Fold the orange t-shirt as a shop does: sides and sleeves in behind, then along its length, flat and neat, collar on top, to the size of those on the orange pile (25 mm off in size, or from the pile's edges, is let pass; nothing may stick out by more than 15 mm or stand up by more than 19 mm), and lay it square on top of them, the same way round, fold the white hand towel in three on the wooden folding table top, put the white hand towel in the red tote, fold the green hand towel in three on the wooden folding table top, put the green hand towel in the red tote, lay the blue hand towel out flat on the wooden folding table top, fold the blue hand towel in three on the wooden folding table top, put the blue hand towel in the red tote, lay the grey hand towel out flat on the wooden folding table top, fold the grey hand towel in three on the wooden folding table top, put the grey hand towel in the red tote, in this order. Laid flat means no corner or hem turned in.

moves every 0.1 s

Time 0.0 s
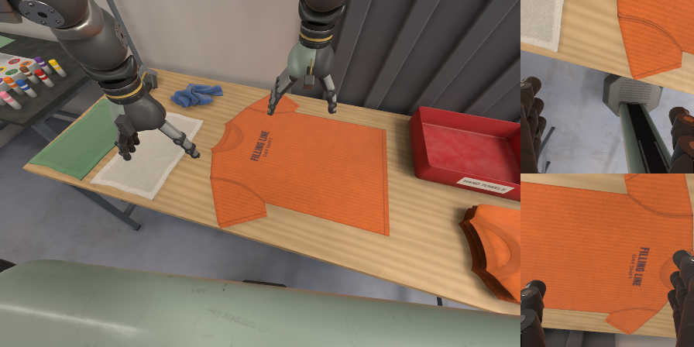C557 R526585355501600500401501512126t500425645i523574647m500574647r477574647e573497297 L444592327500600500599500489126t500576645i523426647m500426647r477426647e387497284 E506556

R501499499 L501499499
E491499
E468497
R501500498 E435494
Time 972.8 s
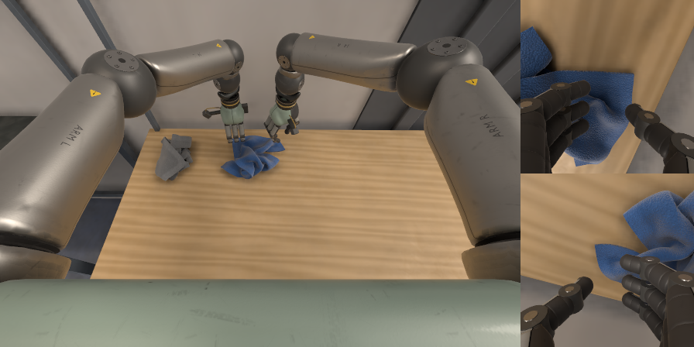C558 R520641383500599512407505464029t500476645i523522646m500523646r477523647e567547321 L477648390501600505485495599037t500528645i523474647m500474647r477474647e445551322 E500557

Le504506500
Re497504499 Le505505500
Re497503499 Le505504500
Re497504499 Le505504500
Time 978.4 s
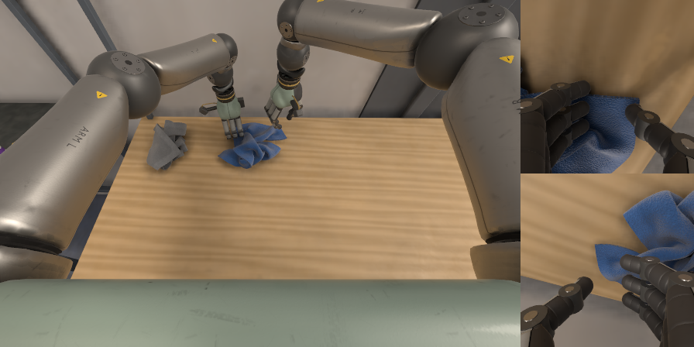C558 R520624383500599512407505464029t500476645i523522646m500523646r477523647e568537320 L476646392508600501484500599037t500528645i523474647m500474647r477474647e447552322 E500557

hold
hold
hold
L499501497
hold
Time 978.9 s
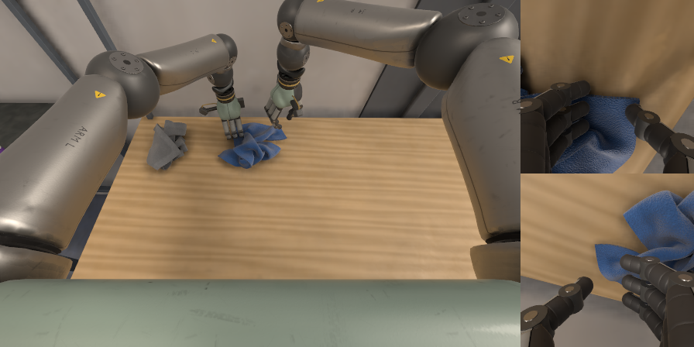C558 R520624383500599512407505464029t500476645i523522646m500523646r477523647e568537320 L476646392508600501484500599037t500528645i523474647m500474647r477474647e446552322 E500557

L500502497
Lm500499500
hold
hold
L499502497i500499500
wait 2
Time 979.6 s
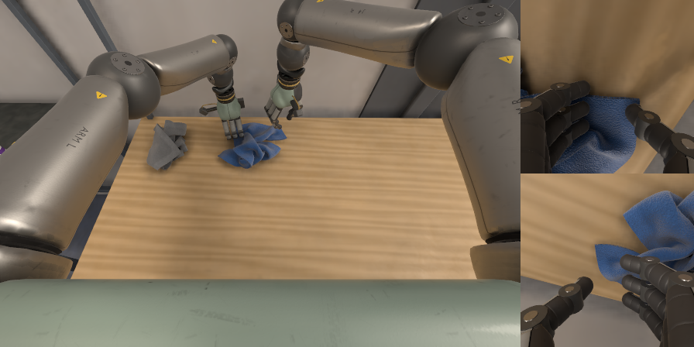C558 R520624383500599512407505464029t500476645i523522646m500523646r477523647e568537321 L476646392508600502484500599037t500528645i523474646m500474646r477474647e447552322 E500557

L499502497499500501500
L499503497497500502500
L500502497497500502500m500499501r500499500
L500502497m500499501
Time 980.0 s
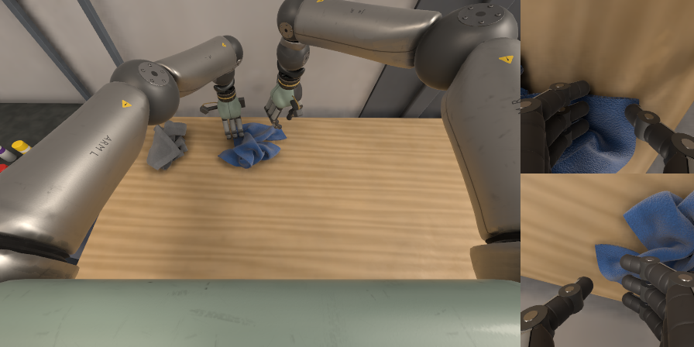C558 R520624383500599512407505464029t500476645i523522646m500523646r477523647e567537321 L476646392506600499484502599037t500527644i523474647m500473647r477473647e454555321 E500557

hold
Lt500501501
hold
Lt500502501
Lr500501500
Lt500498501i500503500m500504500r500504500
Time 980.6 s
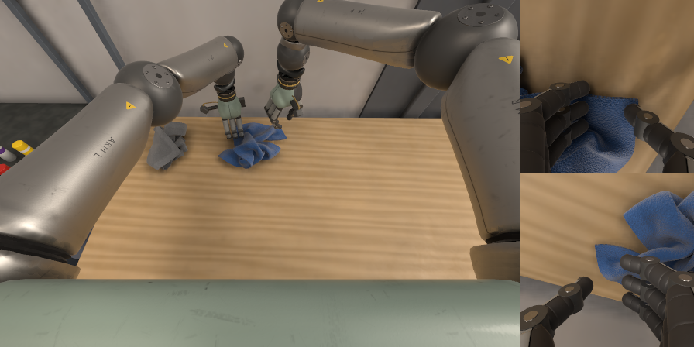C558 R520624383500599512407505464029t500476645i523522646m500523646r477523647e567537321 L476646393506600499484502599036t500527645i523474647m500473647r477473647e455555321 E500557

Lt500496500i500505500m500506500r500505500
Lr500505500
L500502495t500495500i500505500m500506500r500505500
Lt500495500i500505500m500506500r500505500
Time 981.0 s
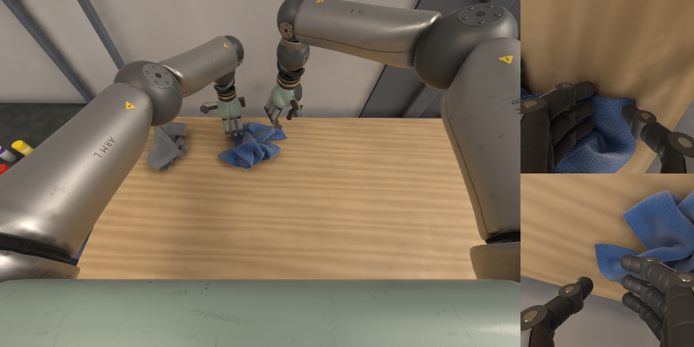C558 R520624383500599512407505464029t500476645i523522646m500523646r477523647e567537321 L476646393506600499484502599027t500524645i523479647m500479647r477479647e455555321 E500557

Li500505500m500506500r500505500
Lt500495500i500505500m500506500r500505500
Li500505500m500506500r500505500
Lt500496500i500505500m500506500r500505500
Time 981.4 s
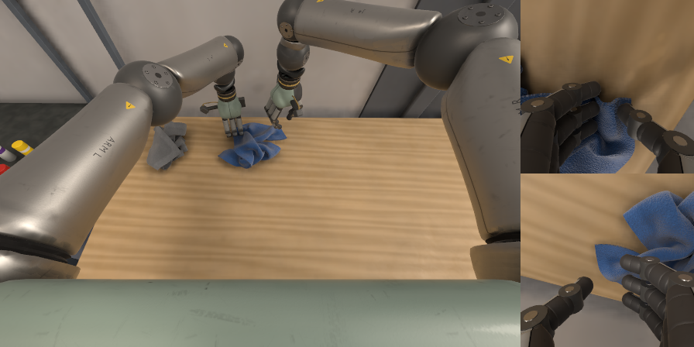C558 R520624383500599512407505464029t500476645i523522646m500523646r477523647e567537321 L476646393506600499484502599016t500519645i523485647m500485647r477484647e455555321 E500557

Lt500496500i500505500m500506500r500505500
Lt500496500i500505500m500506500r500505500
Lt500496500i500505500m500506500r500506500
Lt500496500i500505500m500506500r500506500
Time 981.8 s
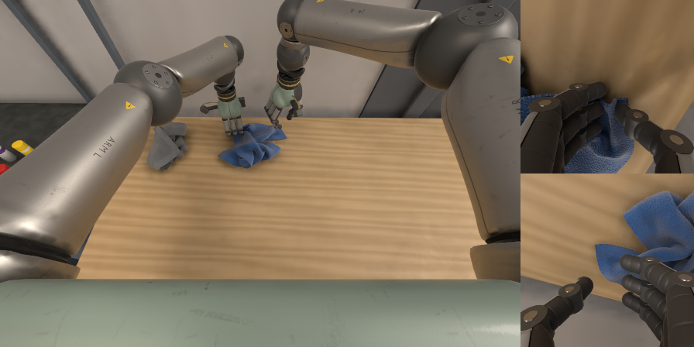C558 R520624383500599512407505464029t500476645i523522646m500523646r477523647e567537321 L476646393506600499483502599009t500516645i523491647m500489648r477490647e455555321 E500557

Lt500495500i500505500m500502499r500506500
Lt500495500i500505500r500506500
Lt500500499i500505500r500506500
Lt500501500i500506500r500507499
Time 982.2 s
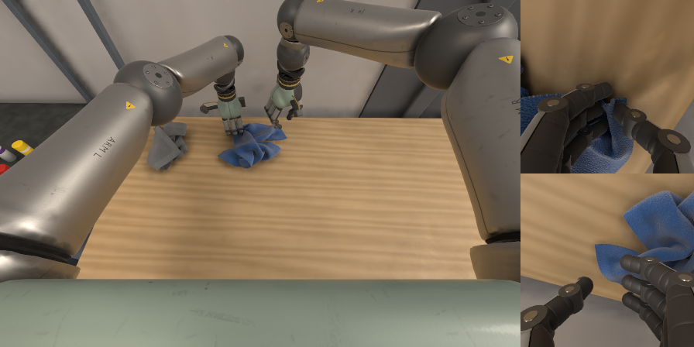C558 R520624383500599512407505464029t500476645i523522646m500523646r477523647e567537321 L476646393506600499483502599009t500515645i523496647m500489647r477495648e455555321 E500557

L500502495t500495498i500501499m500505498r500503498
Lt500490497i500502498m500506498r500504497
L499501496t500487495i500503497m500508497r500504497
hold
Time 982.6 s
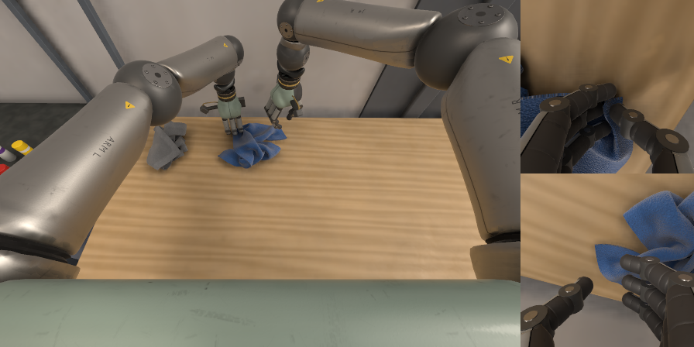C558 R520624383500599512407505464029t500476645i523522646m500523646r477523647e567537321 L476646392506600498484502599003t500510643i523500645m500490647r477499645e455555321 E500557

L500502496
Lt500493497
hold
hold
L500502496
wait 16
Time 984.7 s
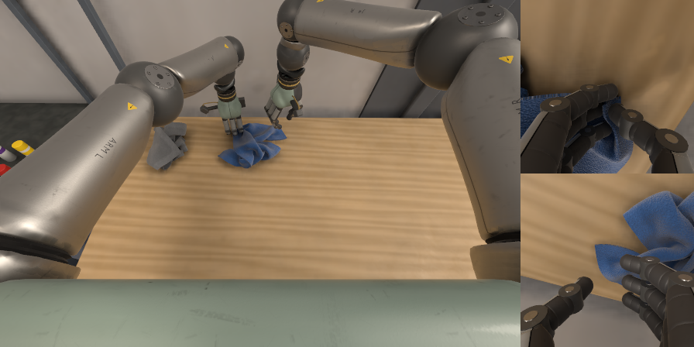C558 R520624383500599512407505464029t500476645i523522646m500523646r477523647e568537321 L476646393506600498484502599003t500510643i523501644m500490647r477500645e456555321 E500557

L498501494501500501500
L497498493502500502500
L496496492503500504500
L496491492505500504500
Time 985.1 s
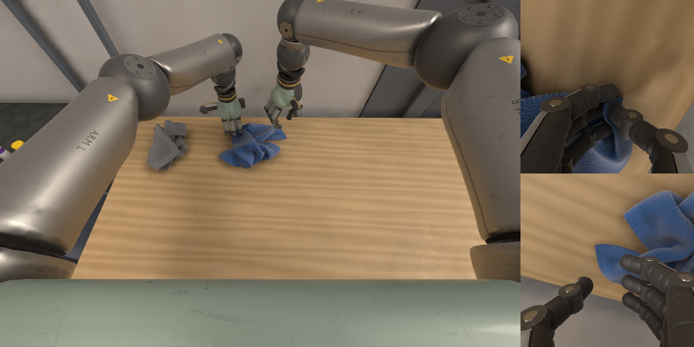C558 R520624383500599512407505464029t500476645i523522646m500523646r477523647e568537320 L475645391502600501483499599003t500510643i523501644m500490647r477500645e449552322 E500557

L494489492505500503500
L491490493504500501500
L491493494502501500500
L491493495
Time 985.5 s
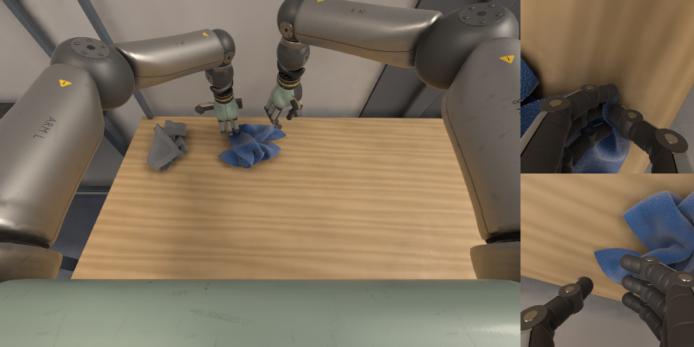C558 R520624383500599512407505464029t500476645i523522646m500523646r477523647e568537320 L472642389500600507484493598003t500510643i523501644m500490647r477500645e437547322 E500557

L491493494501501500500
L491494494502501500500
L493494495
L495495496501500500500
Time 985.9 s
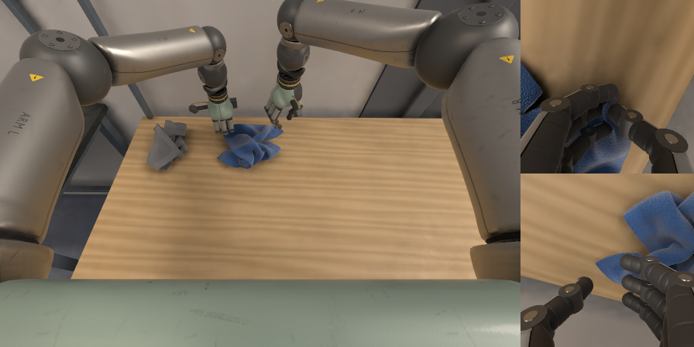C558 R520624383500599512407505464029t500476645i523522646m500523646r477523647e568537320 L468640387500600509485491599003t500510643i523501644m500490647r477500645e430544321 E500557

L497497497501500500500
hold
hold
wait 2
L500499499
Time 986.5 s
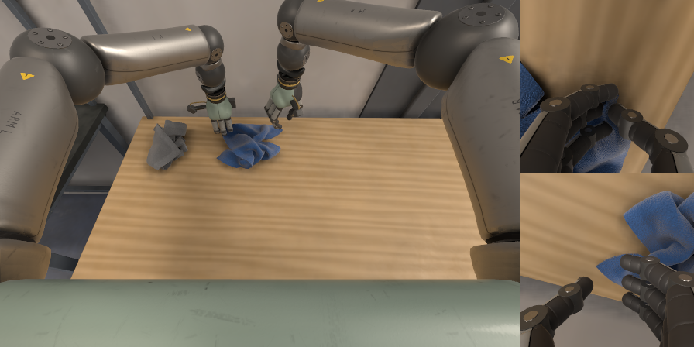C558 R520624383500599512407505464029t500476645i523522646m500523646r477523647e568537320 L467639387500600510485490598003t500510643i523501644m500490647r477500645e428544321 E500557

L500500500
hold
hold
hold
